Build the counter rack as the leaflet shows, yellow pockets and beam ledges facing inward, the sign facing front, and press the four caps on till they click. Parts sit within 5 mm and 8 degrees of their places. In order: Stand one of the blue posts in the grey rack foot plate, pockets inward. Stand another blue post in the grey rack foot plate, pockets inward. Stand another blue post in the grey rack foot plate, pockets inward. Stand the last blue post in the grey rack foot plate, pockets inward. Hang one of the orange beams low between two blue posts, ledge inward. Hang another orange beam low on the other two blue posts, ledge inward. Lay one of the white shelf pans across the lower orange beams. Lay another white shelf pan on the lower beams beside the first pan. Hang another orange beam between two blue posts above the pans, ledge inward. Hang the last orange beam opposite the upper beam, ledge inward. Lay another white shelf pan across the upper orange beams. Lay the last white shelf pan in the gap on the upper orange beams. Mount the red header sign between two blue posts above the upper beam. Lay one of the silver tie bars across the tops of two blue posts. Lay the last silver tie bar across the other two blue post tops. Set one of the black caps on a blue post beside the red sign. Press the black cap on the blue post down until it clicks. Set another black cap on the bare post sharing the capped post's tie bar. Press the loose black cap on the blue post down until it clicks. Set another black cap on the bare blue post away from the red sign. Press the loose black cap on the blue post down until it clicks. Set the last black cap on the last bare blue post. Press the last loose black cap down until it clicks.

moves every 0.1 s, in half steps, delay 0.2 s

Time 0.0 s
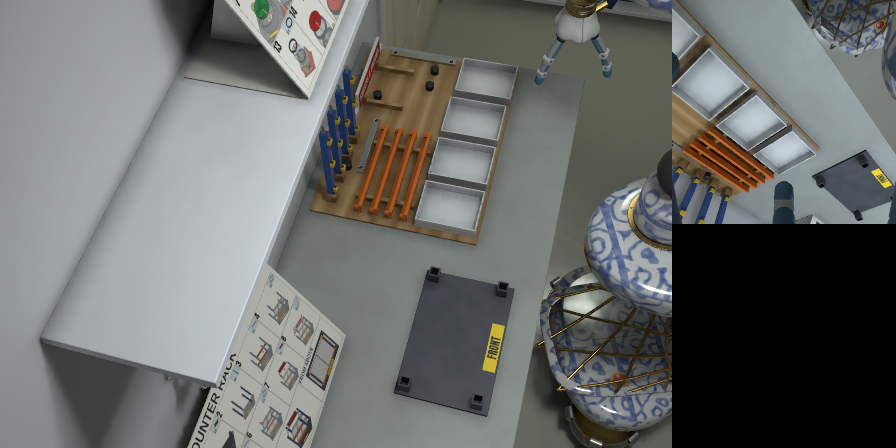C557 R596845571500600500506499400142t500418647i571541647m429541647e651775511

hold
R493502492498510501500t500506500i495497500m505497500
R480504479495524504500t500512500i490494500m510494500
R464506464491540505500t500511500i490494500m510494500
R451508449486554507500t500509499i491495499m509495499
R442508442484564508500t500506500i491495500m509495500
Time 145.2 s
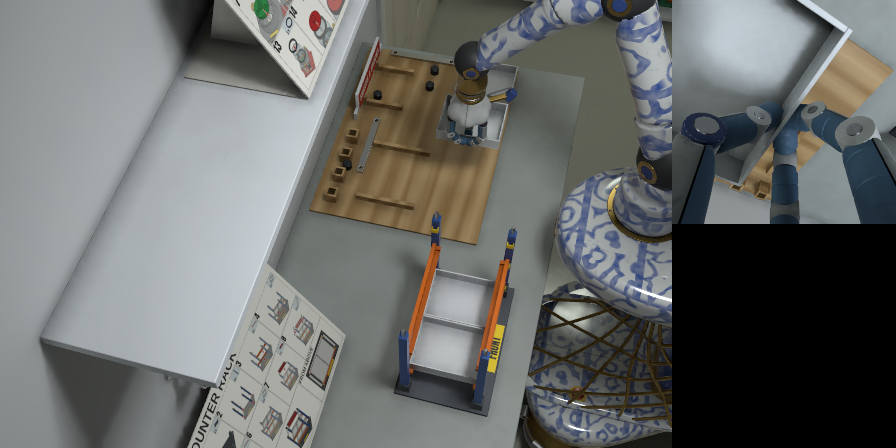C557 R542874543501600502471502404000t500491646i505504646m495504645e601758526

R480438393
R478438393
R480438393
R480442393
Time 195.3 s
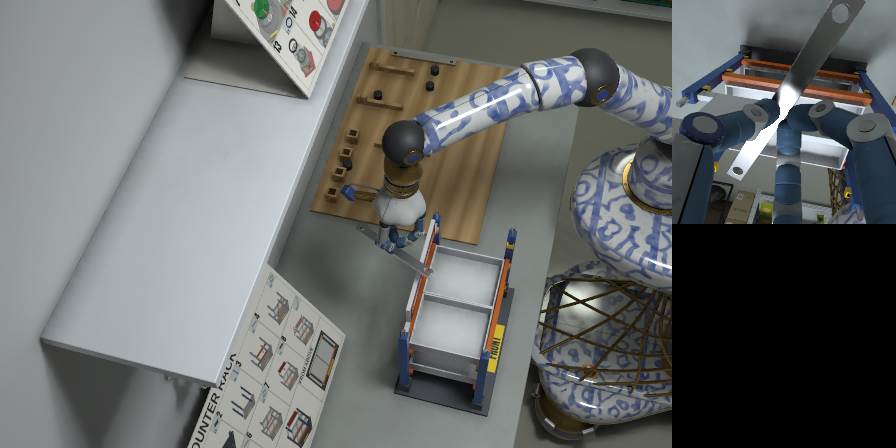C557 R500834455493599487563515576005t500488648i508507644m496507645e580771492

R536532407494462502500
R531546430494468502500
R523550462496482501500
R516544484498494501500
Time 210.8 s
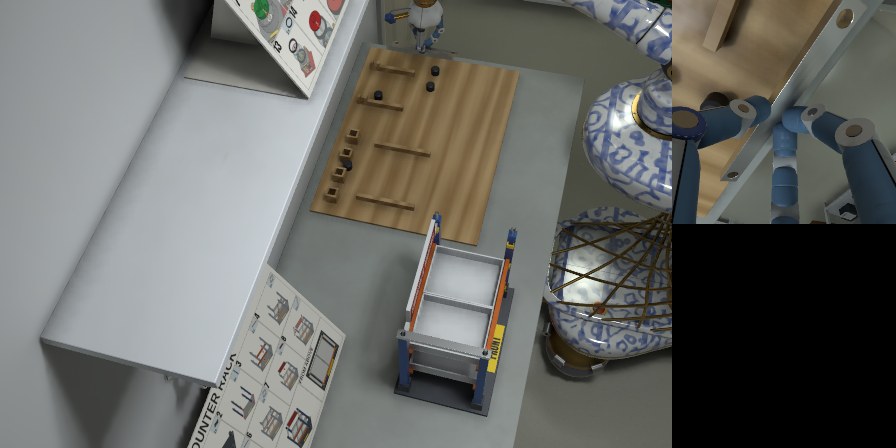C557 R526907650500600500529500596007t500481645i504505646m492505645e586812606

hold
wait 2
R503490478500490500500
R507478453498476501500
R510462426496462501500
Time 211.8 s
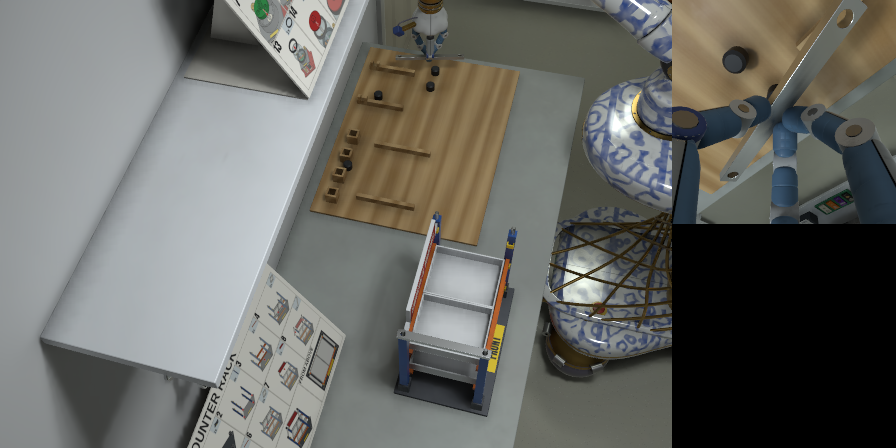C557 R528898633499600497498503600007t500481645i504505646m492505645e589796600

R515448391492446503500
R515448391493446505500
R515448391493446505500e536450475
R515448391494444506500
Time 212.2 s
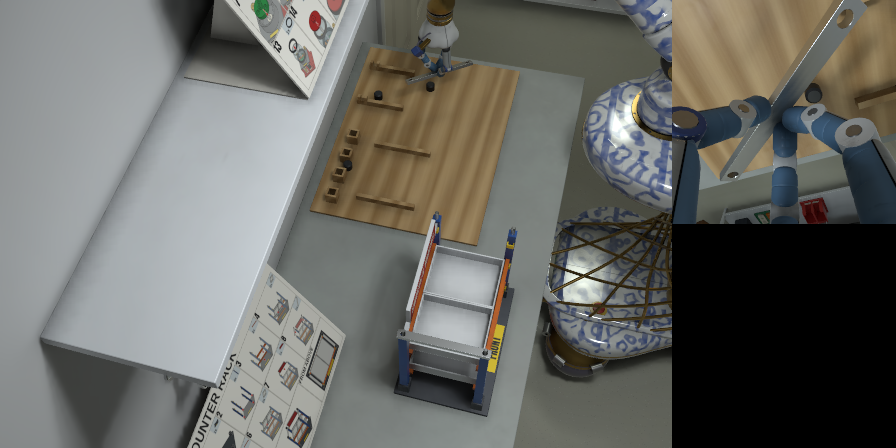C557 R531887609498600492458506591007t500481645i504505646m492505645e595780593

R516448393494444506500m510493493
R515448391494446506500
R515448391494446508500
R518448392493446509500
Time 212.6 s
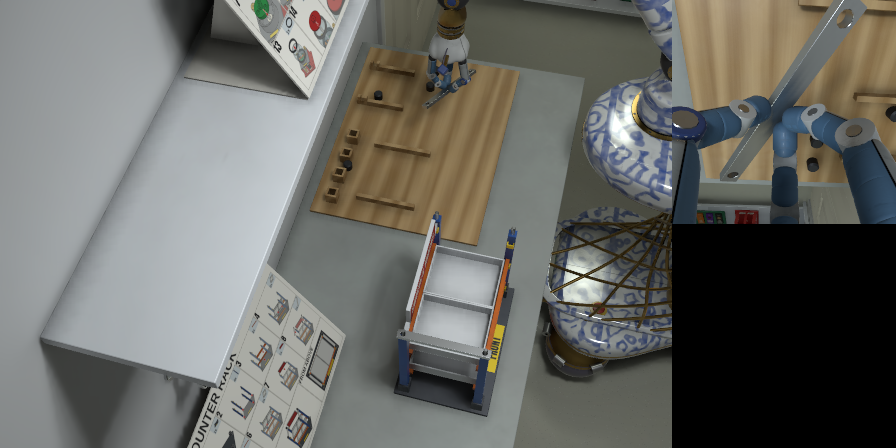C557 R535875586497599488425506566007t500481645i504505646m492505645e603769586

R518448392493444509500
R516448393495444510500
R517448390495446510500
R517448390493446511500
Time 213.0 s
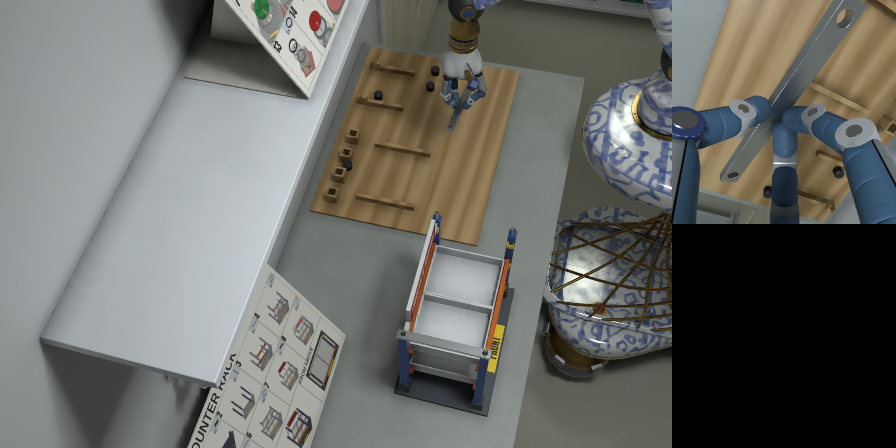C557 R538865562496598483405501530007t500481645i504505646m493505645e610762579

R516448393494446513500e517484483
R515450391496446512500
R517452390496446514500
R515454391494446515500
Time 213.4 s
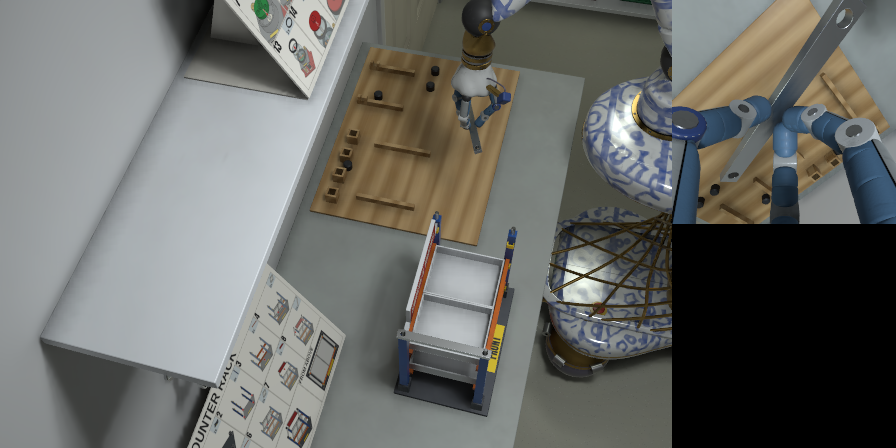C557 R542853539495597478401492490007t500481645i504505646m493505645e615757573

R515454391494448515500
R514456389494448515500
R514458387497448516500
R510464389498448518500
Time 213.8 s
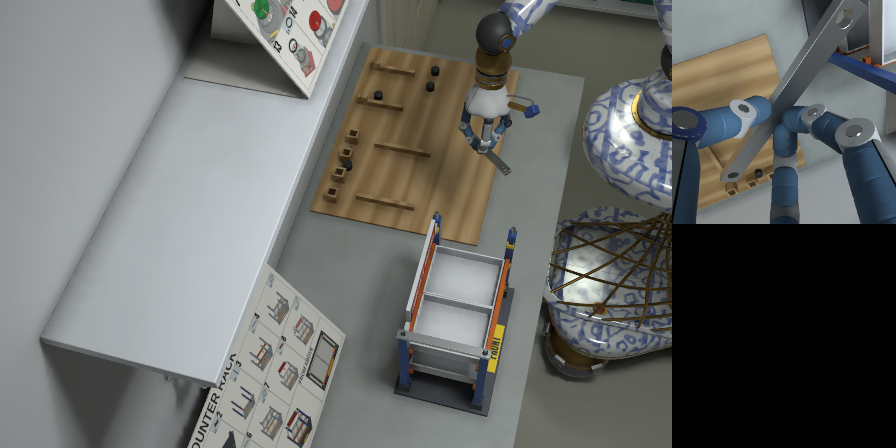C557 R545843515494596473414481452007t500481645i504505646m493505645e617755568

R509470387496448518500
R506480384494446519500
R501496387496446520500
R496520408496454518500e445534475
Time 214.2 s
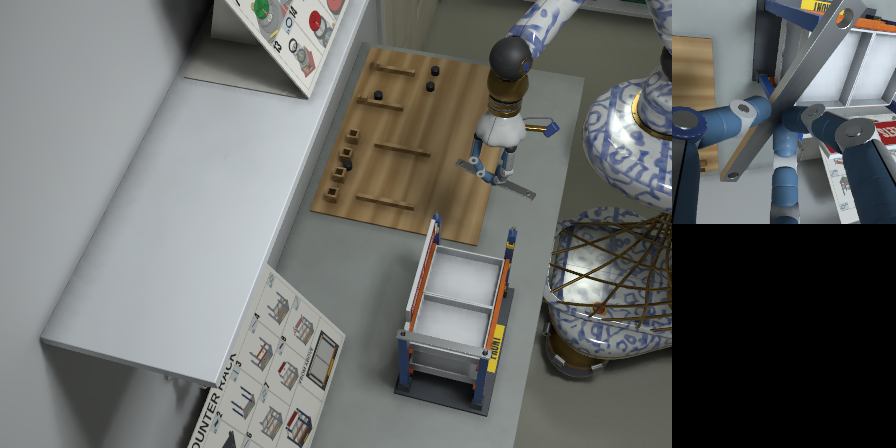C557 R548836490493595469443471424007t500481645i504505646m493505645e612756563

R490540436497464516500e449536482
R487546469497480510500
R489542491
R494526502
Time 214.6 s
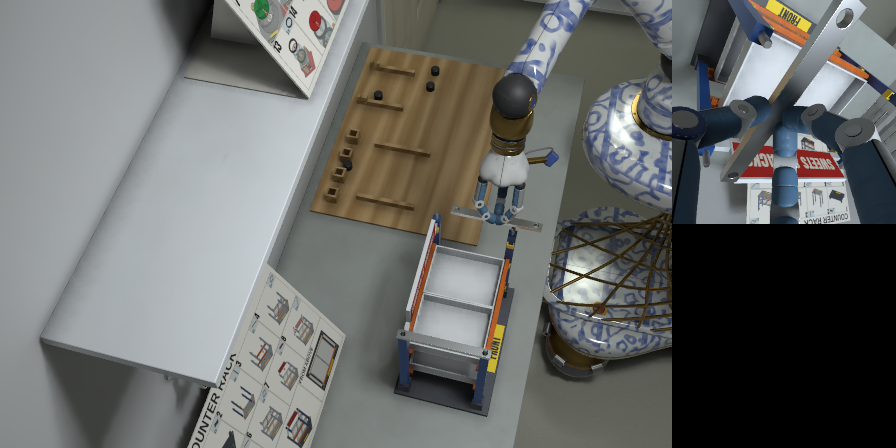C557 R547842472492593465474464410007t500481645i504505646m493505645e601763557

R497508503501500502500
hold
R501500502500500500500
R499500503
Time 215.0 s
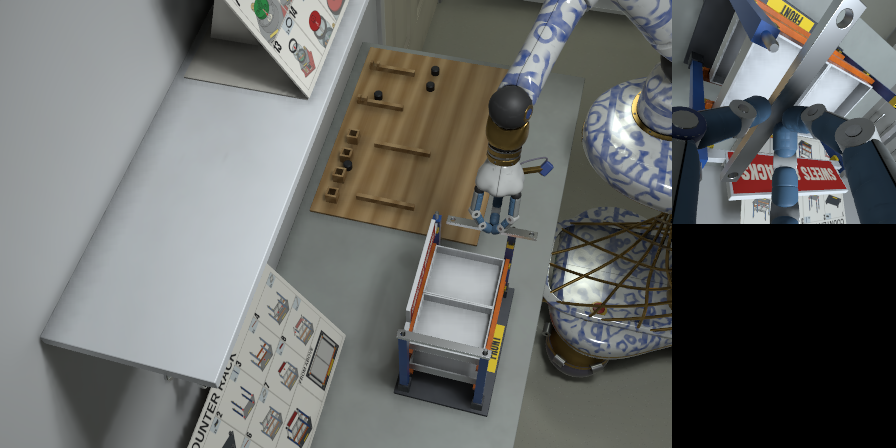C557 R545846471492593464475464410007t500481645i504505646m493505645e598766556

R489498512
R482498521503500501500
R479500524
R478502522503500501500
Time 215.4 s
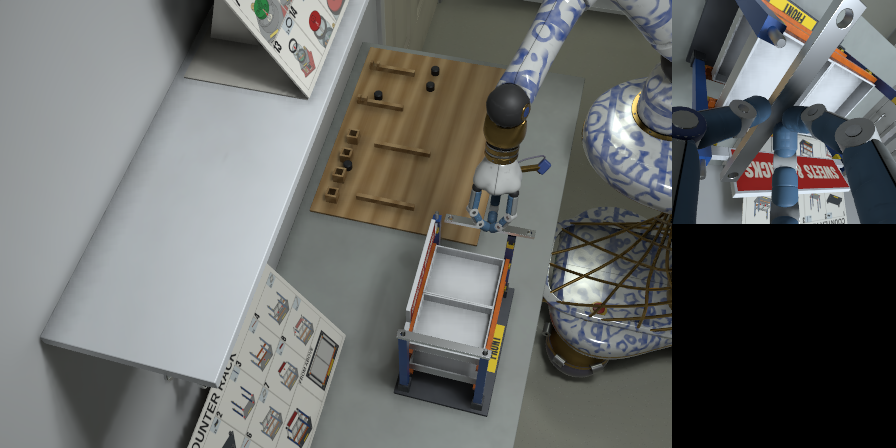C557 R544846473492593464475464410007t500481645i504505646m493505645e598766557

R480502522
R482502521
R489500512
hold
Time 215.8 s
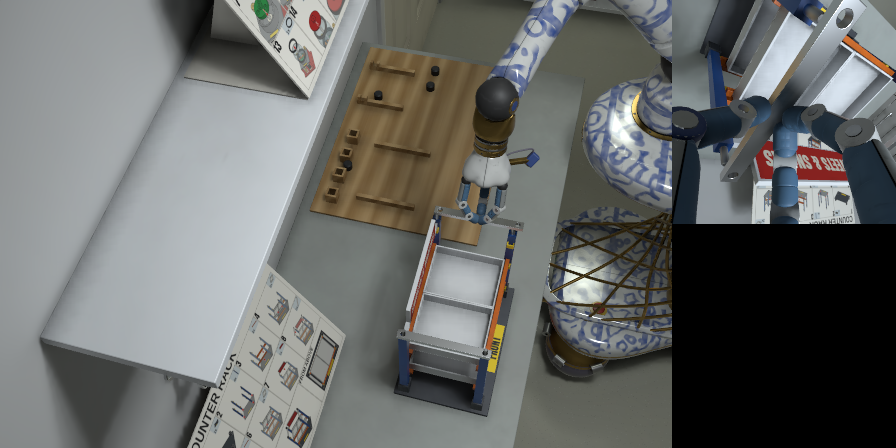C557 R540847477491594466475465410007t500481645i504505646m493505645e596767559

hold
R502500499503500501500
R502504499503500503500
R503506497503500503500
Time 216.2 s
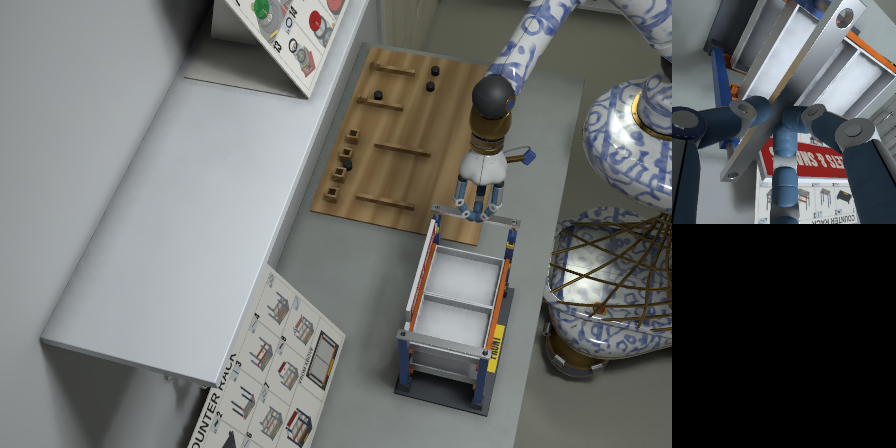C557 R538847479491594466475465410007t500481645i504505646m493505645e596767559

R501508497
R500510500501500502500
R501510502
R501510502499500498500
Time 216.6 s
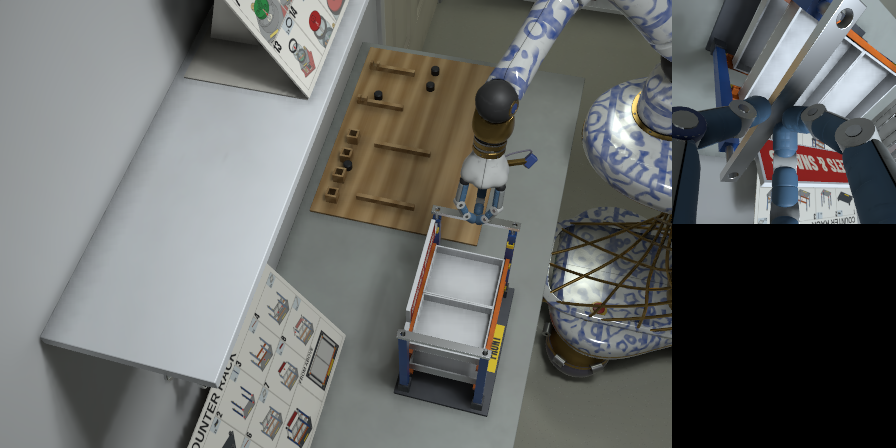C557 R539848478489594468476466409007t500481645i504505646m493505645e596767558

R498510501
R498510501499500498500
R500510500499500498500
R502510499
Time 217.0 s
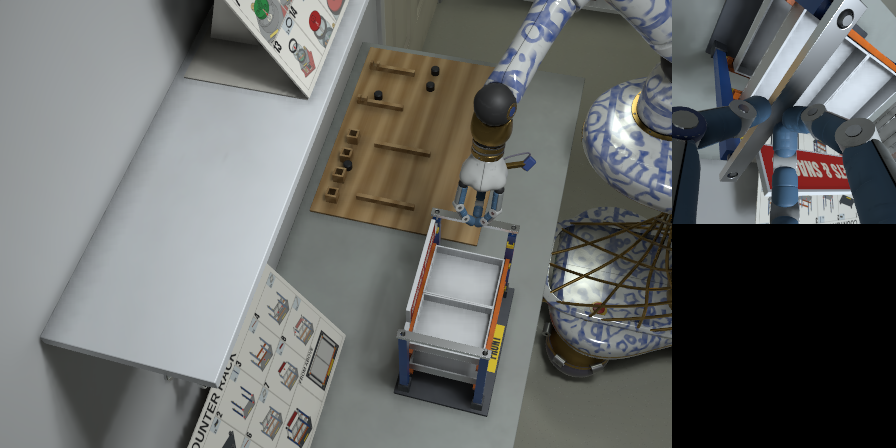C557 R538851478490594468476466409007t500481645i504505646m493505645e595768558

R500510500499500498500
R500510500
R500506500499500498500
hold
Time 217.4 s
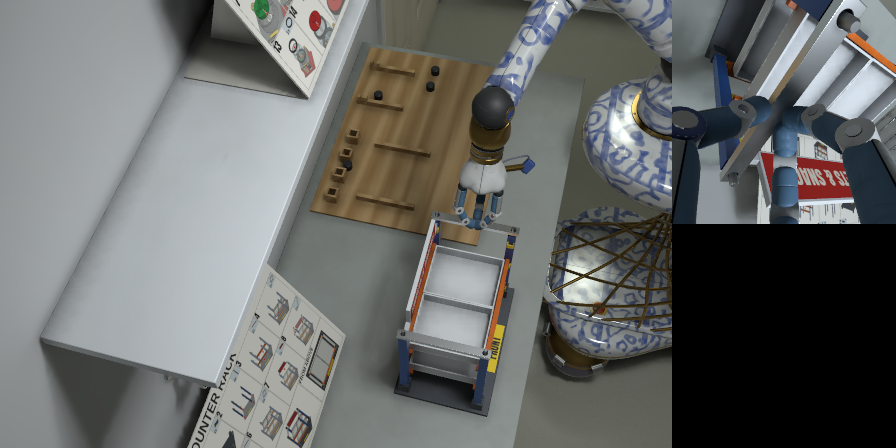C557 R539853478491594467475466409007t500481645i504505646m493505645e594769558

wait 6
Rt500508497i491492493m509494494
Rt500503499i499497497m501498498
Rt500497500i512504500m491504500
Rt500494501i517507501m486507501
Rt500494501i518507501m486507502
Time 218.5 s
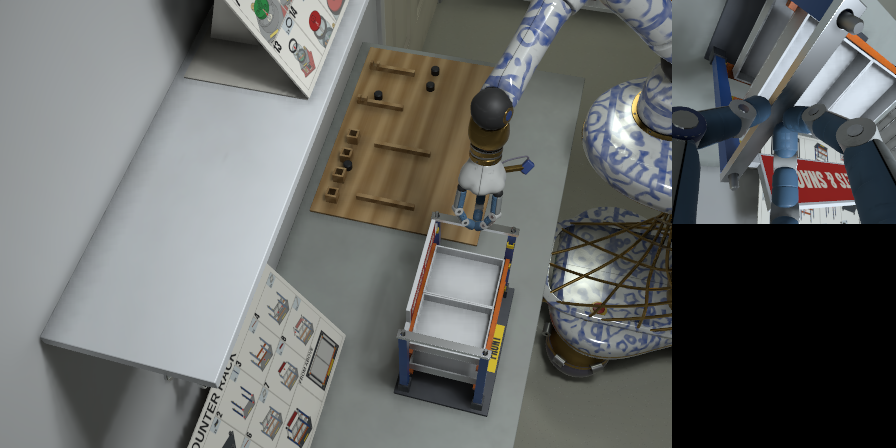C557 R539854478492594467475466409009t500481645i505506645m492506645e594769558

Rt500496501i510505501m492504502
Ri504502501
hold
R500490500i499500500
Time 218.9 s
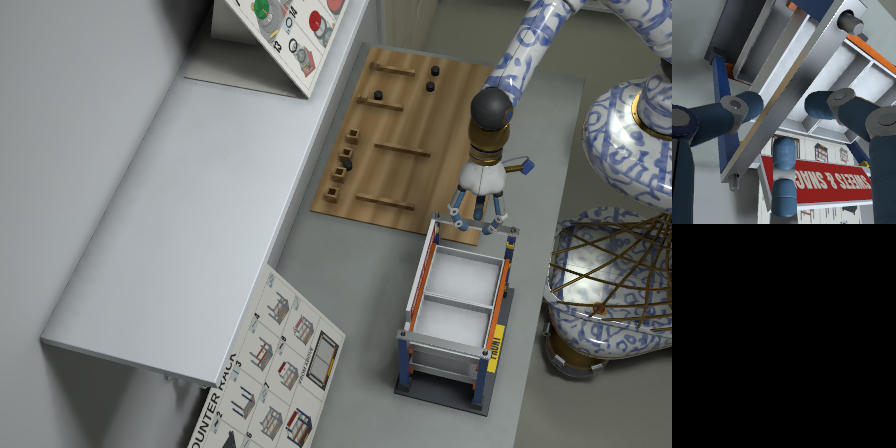C557 R539854478492594467475466409034t500475646i522513646m478512647e594770558

R500472500
R500454506
R496444518t500501500
R486448539504500501500
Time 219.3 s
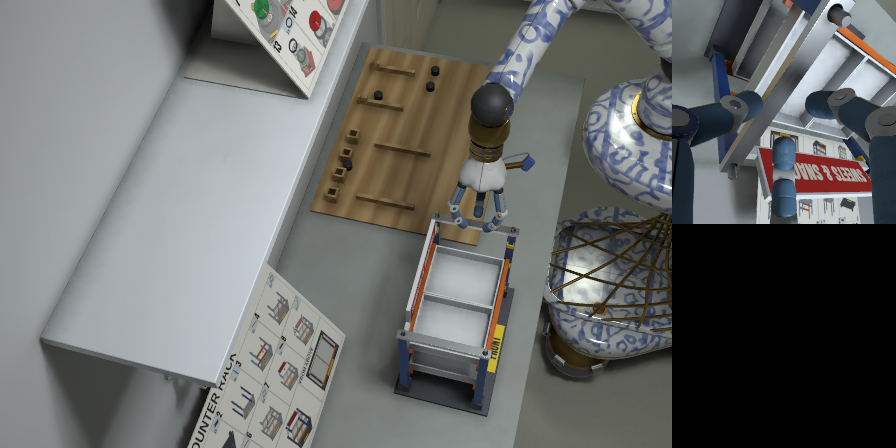C557 R539850478492594467475466409035t500474647i522513647m478513647e595769558

R477466569506500500500
R471486595508502499500
R467506607509502501500
R467520607509500501500
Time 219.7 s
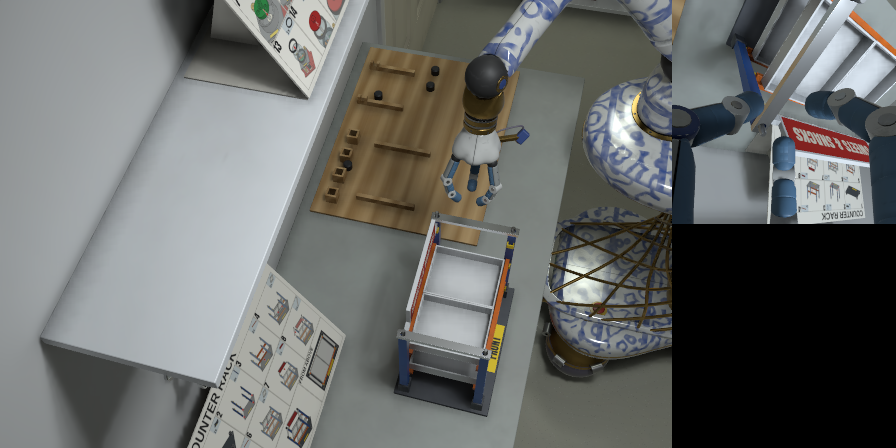C557 R536841487492595469475468409034t500475647i522513647m478513647e598766562

R469530606508500499500
R469536606508502499500
R471540605511502500500
R471542605511500500500e493518541
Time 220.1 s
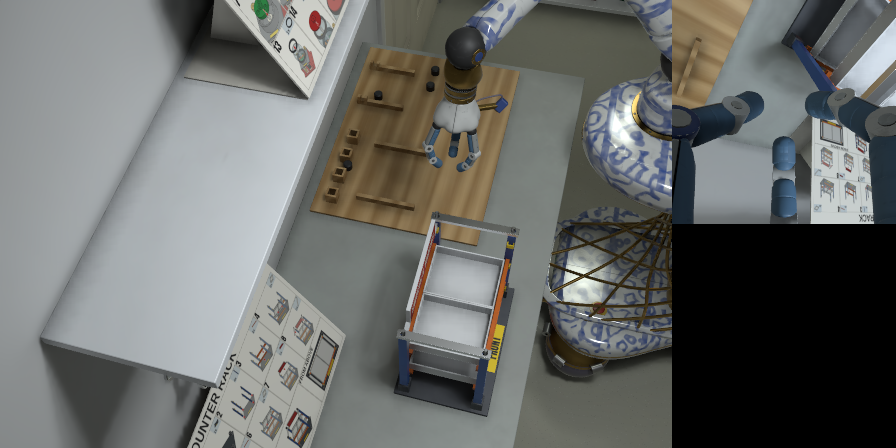C557 R529844510491596475475473407034t500475647i522513646m478513647e600766571

R470542603509500501500e491522541
R470544603509502501500e492524537
R472544601509502501500
R470544602509500501500
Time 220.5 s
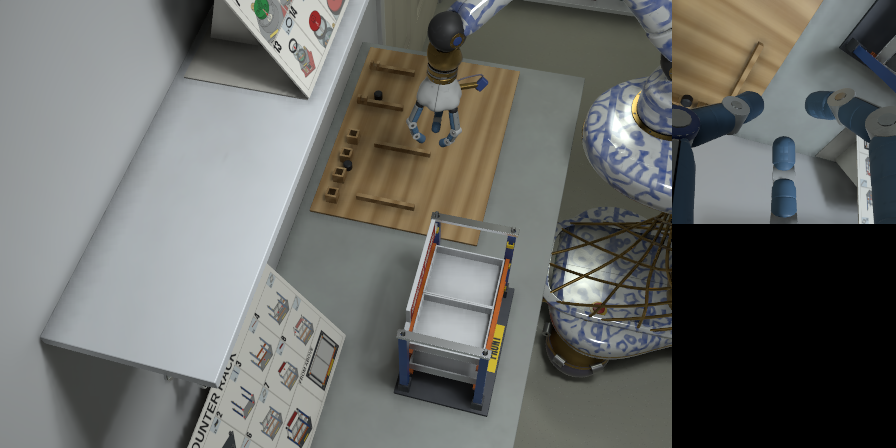C557 R521855536491598482474480406034t500475647i522513646m478513647e598770580

R470544603509500501500
R470544602509502501500
R470544602509502501500
R470544603509502501500
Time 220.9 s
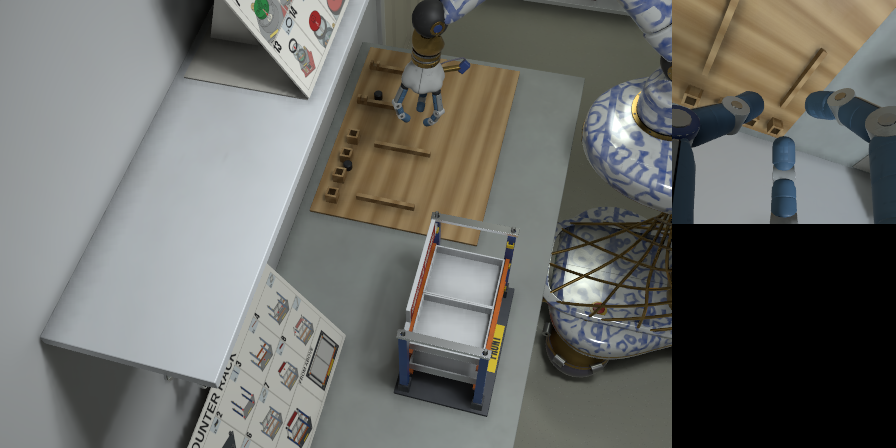C557 R515865559490599487474485405034t500475647i522513646m478513647e596776587

R470544603509502501500
R470544602509500501500
R470544602509500501500
R469546600510502503500
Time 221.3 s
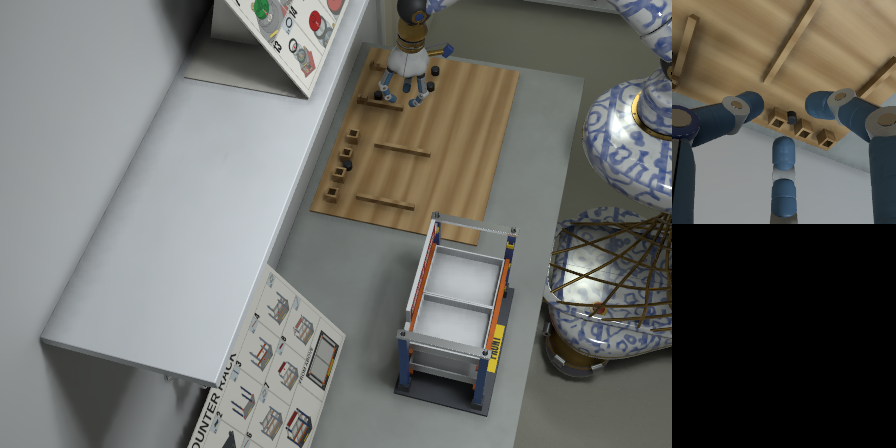C557 R508874581490599493473491404034t500475647i522513646m478513647e592785593

R468550598510502503500
R470556595509502501500
R470562591509502501500
R472570578510500503500
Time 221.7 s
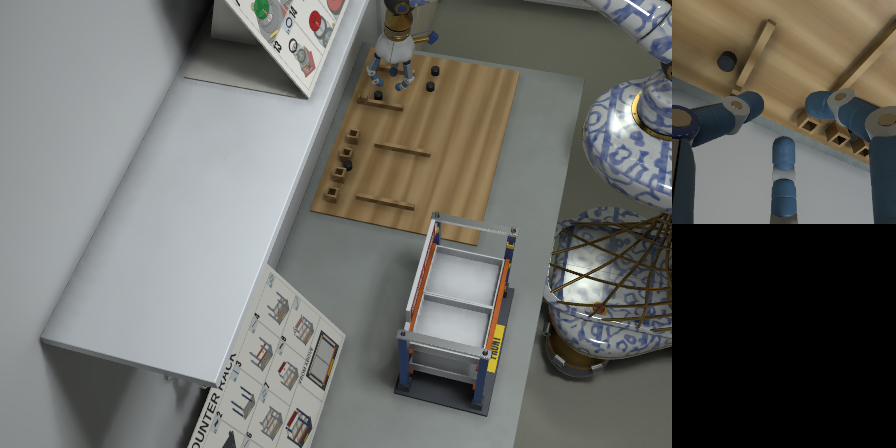C557 R503884600490599498473495404034t500475647i522513646m478513647e587798598

R475574555507500502500
R481570536
R486560515503500503500
R493542505503500503500
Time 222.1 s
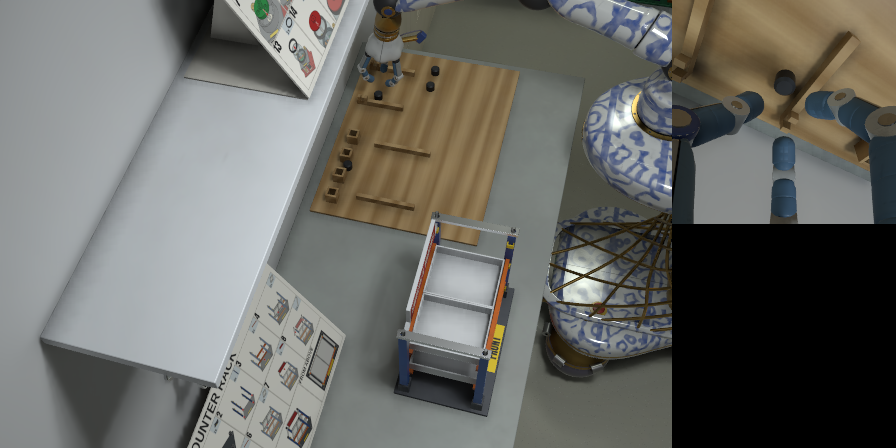C557 R497901618490599503472500404034t500475647i522513646m478513647e580816598

R496518501
R497506499
hold
hold
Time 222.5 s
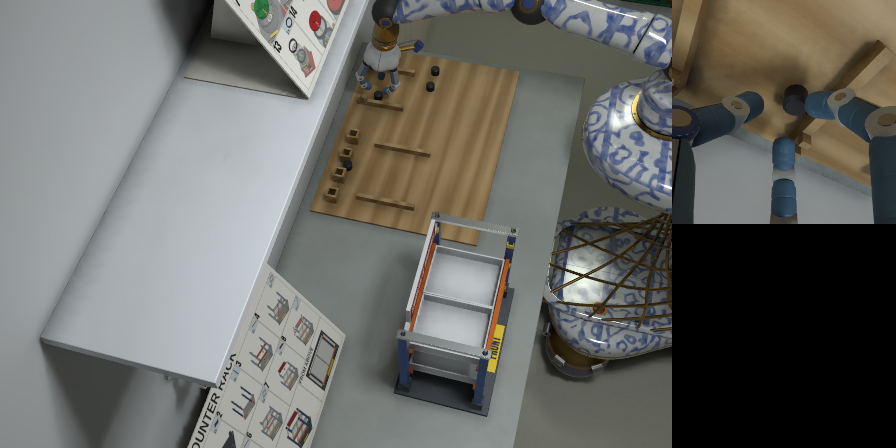C557 R495908620489599504472501404034t500475647i522513646m478513647e578825596

R500512500
R499526498
R499532498
R500530500
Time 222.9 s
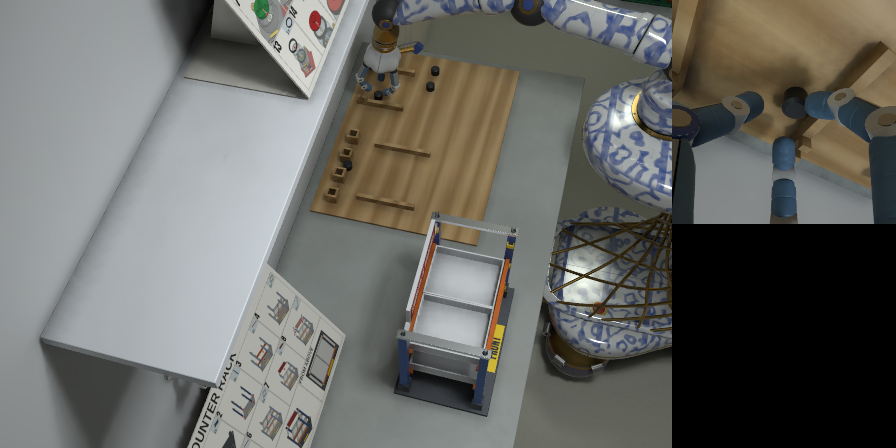C557 R495910620489599505472501404034t500475647i522513646m478513647e578826596

R500516500
hold
hold
R500500500
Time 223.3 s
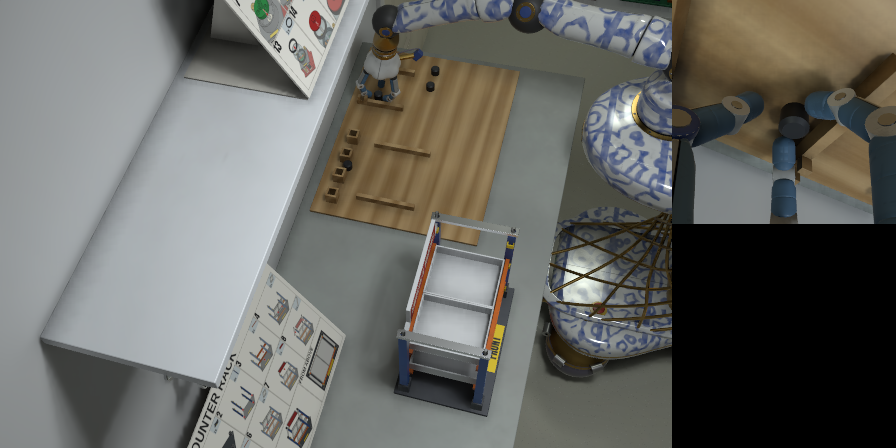C557 R495915619489599504472501404034t500475647i522513646m478513647e577830595

Rt500505500i496497500m505497500
hold
Rt500505500i496497500m505497500
Rt500502499i498499499m503498498
Rt500505498i494497497m507496497
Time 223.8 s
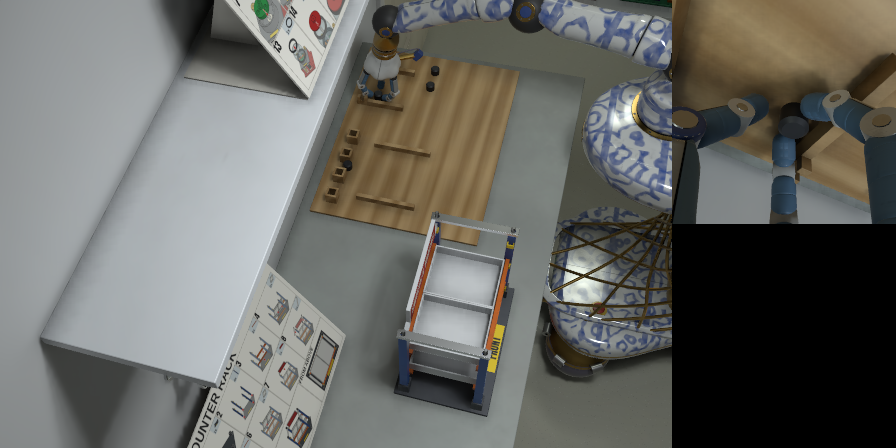C557 R495915619489599505472501404026t500480647i519511647m482510647e577830595

Rt500507497i490495495m510495495
R501500504t500507497i490494495m511495495
R503500514i490496496
R503498516
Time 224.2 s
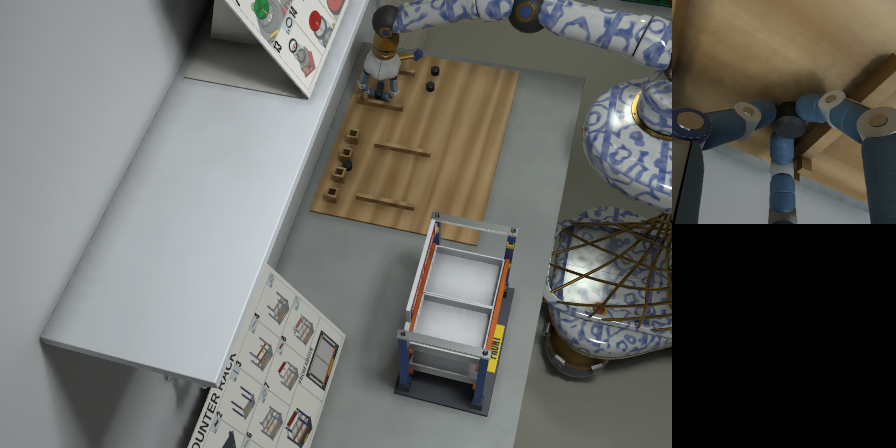C557 R495915619489599505472501404017t500486644i517508645m484507645e577830595

Rt500502499
Rt500501499i495499498m505498498
Rt500500501i500500499m501500500
Rt500499500i501500500m499501500
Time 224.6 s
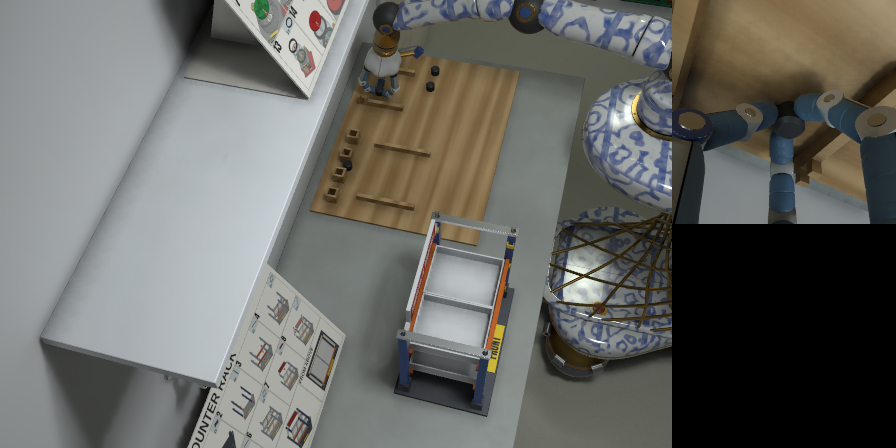C557 R495915622489599504472501404017t500486644i517507645m485507645e577831596

Rt500498500i501501500m499501500
Rt500498500i501501500m498501500
Rt500497500i502502500m498502500
Rt500497500i503502500m497502500
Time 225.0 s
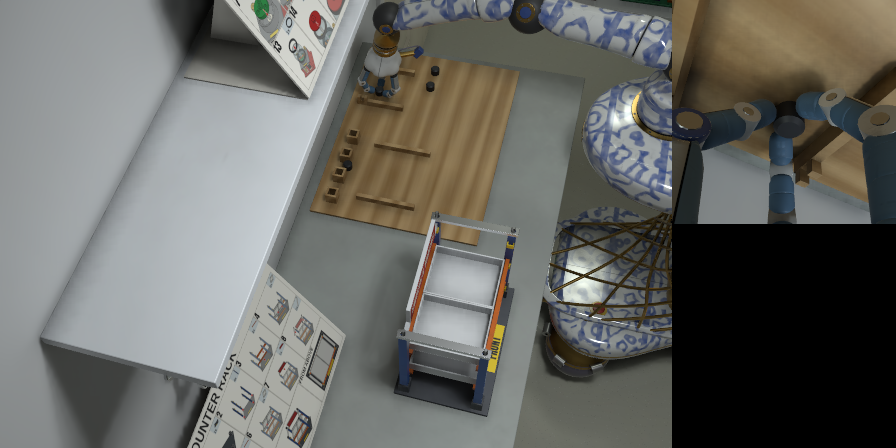C557 R495915622489599504472501404020t500485644i518508645m483507646e577831596

Rt500495500m497503500
Rt500494502i501502501m497503501
Rt500495502i501502501m498503501
R501500496t500496502
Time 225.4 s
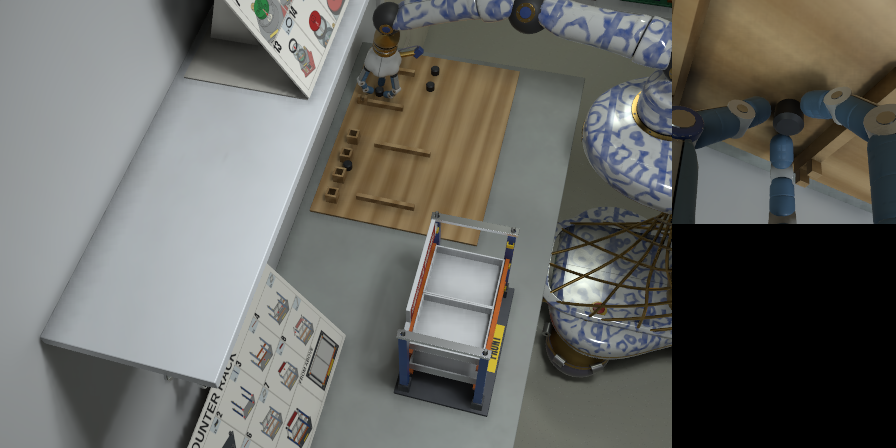C557 R495915622489599505472501404028t500480644i521510645m480510646e577831596

R498500488i500501500
R498500488
Ri500501500
hold
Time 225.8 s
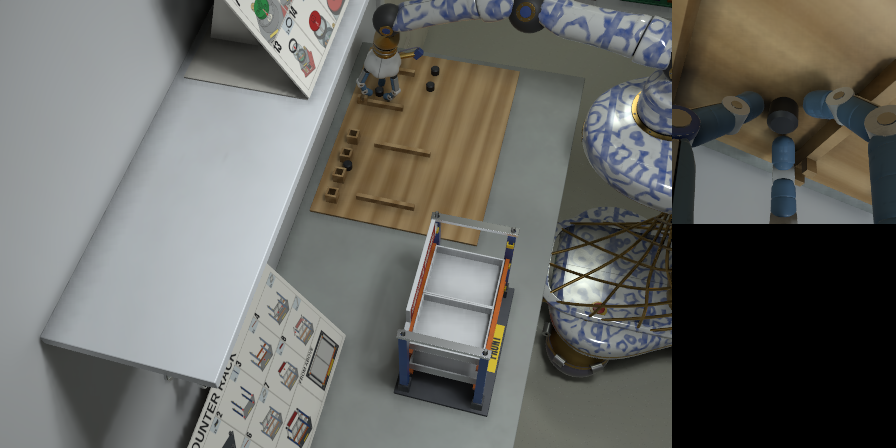C557 R495915620489599505472501404033t500475647i522512646m478512647e577830596

hold
Rt500505500i497498501m505498500
hold
Rt500506500i496498500m505498500
Rt500506500i495497500m505497500
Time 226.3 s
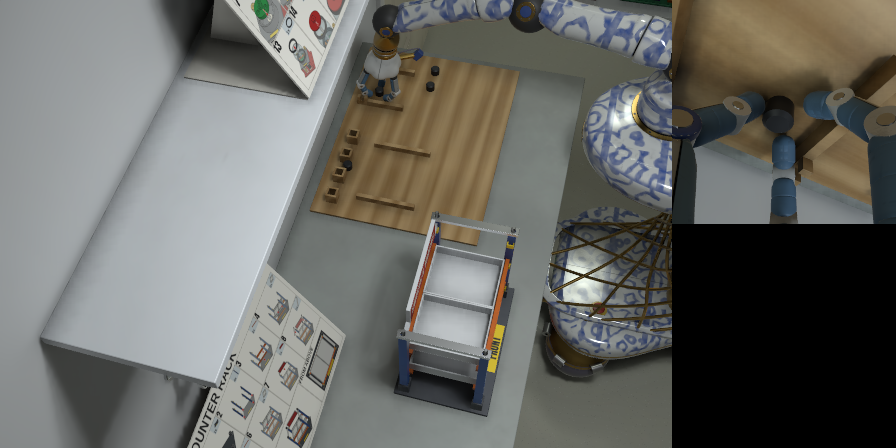C557 R495915620489599504472501404030t500478647i521512647m480511647e577830596

Rt500505500i495497500m504497500
Rt500506500i495497500m505497500
Rt500500499i497499499m500500499
Rt500504498i495497497m506497497
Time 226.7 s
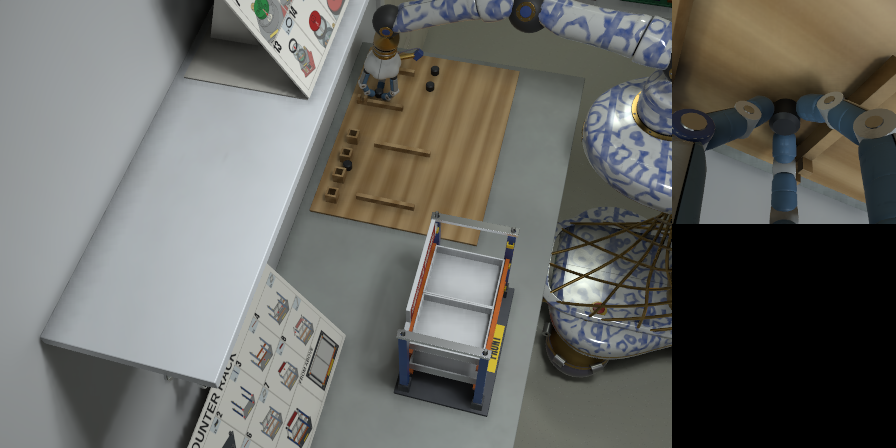C557 R495915620489599504472501404020t500483647i516509647m485509647e577830595

Rt500508496i491495495m510494494
Rt500508497i492496496m509494495
Rt500507497
hold
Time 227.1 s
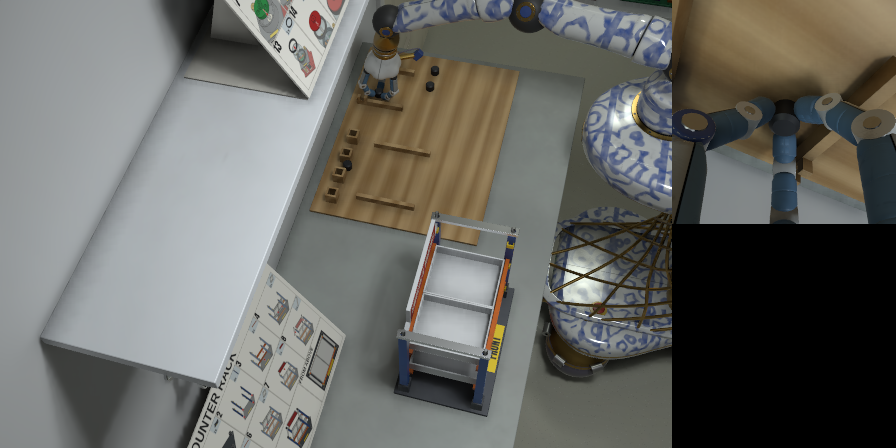C557 R495915620489599504472501404017t500484647i515508646m485509647e577830596

hold
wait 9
R500478500
R499456498
R502438487499492498500
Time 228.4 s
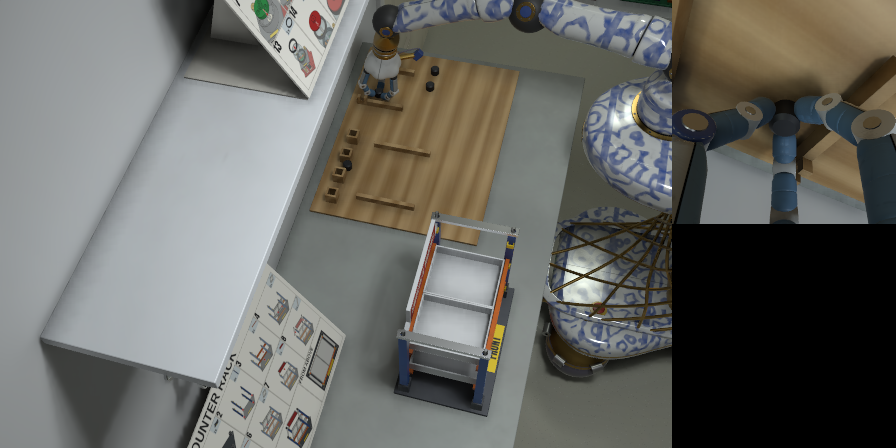C557 R495915620489599504472501404017t500484647i515509646m485509646e577830596

R505430473501484497500e512440511
R511422447501474497500e519422512
R516420425499466496500
R517424409499464496500
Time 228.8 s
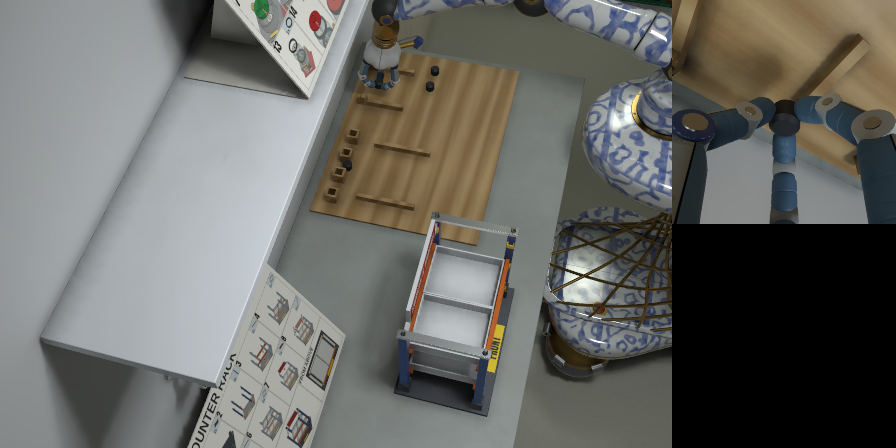C557 R496901616489599504480502402017t500484647i515509646m485509646e579820597

R518432400499462496500t500508496i491495495m510493495
R520436398499462496500t500509496i490494495m511492495
R520438398499462496500m511492494
R519440396499462496500m512492494
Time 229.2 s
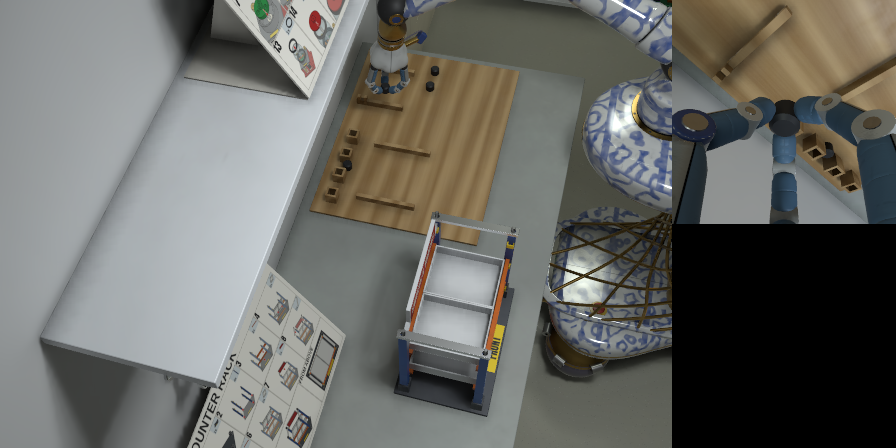C557 R500885596490600502508502400017t500485647i514508646m485509647e583802596

R519442396499464496500
R519442396499464496500
R519440396499462498500
R517440397499462498500e503476472
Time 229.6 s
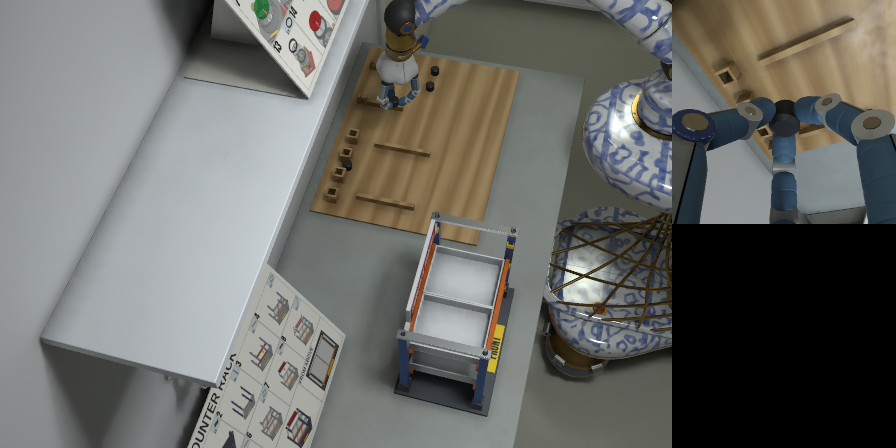C557 R504872574492600499535502406017t500485647i514508646m485508647e586790590

R519442396497464499500t500508496i492495496m510493495
R518444399497464499500t500509496i491494495m511493494
R519444396497464499500t500508496i492495496m510493495
R518444394497464499500t500506497i494496497m508494496
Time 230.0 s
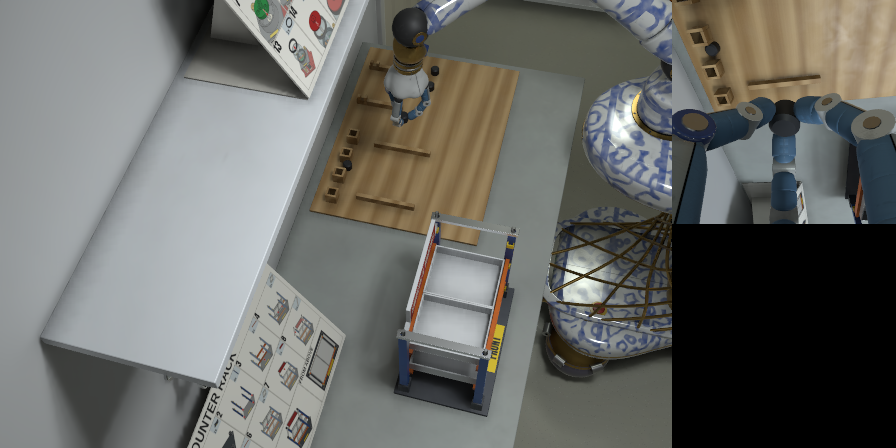C557 R508859551493600497559501420017t500485647i514508646m485508647e587784583

R516448395499464498500
R516450395497464499500
R518452392497462499500
R520456392498462501500
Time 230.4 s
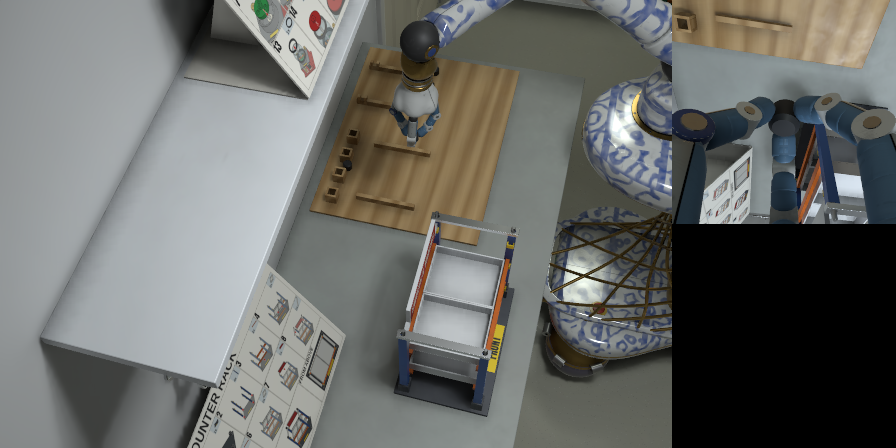C557 R512847528495600495579500439017t500484647i515508646m485508647e586781573

R518464388498462501500
R520472387496462501500
R520486387496462501500
R517510403496466501500e482530443
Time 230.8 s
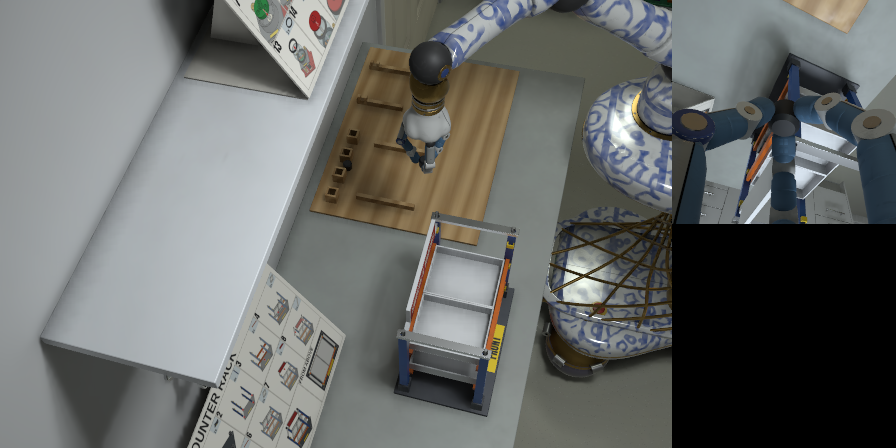C557 R516838504497600492593500464017t500484647i515508646m485508647e583781559

R512534424498472501500
R505544460498482501500t499508497i492496497m510494495
R502540487t499507497i494497497m509494495
R500524500498498501500
